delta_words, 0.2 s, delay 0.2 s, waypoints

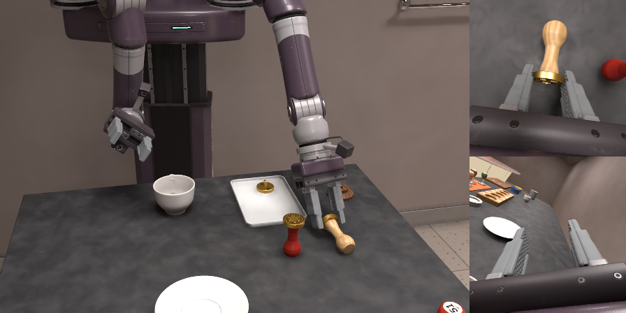R -199 434 925, 21 -12 -97, -78 -61 -10, 55. L 187 578 885, 19 86 -46, -92 0 -39, 39. Camera 610, 0 44 90, 100 0 0

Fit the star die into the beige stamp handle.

R right 0 tipaway 0 open 1 L left 2 down 9 away 4 tipaway 0 close 39
